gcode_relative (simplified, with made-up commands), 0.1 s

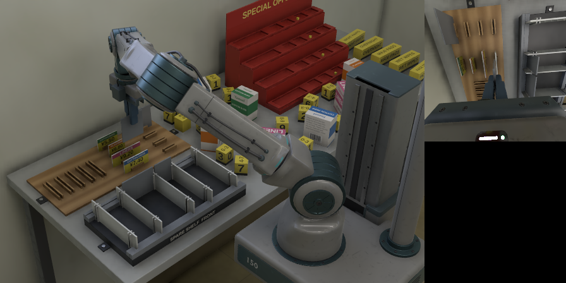R 114 -557 161, -1 -1 -100, 1 100 -1, 3. Base. Camera 965 611 1115, -57 -58 -58, -72 70 0

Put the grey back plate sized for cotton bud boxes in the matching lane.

G91 G1 X18.9 Y13.4 Z4.7 A0.0 B0.0 C0.0 S0.2
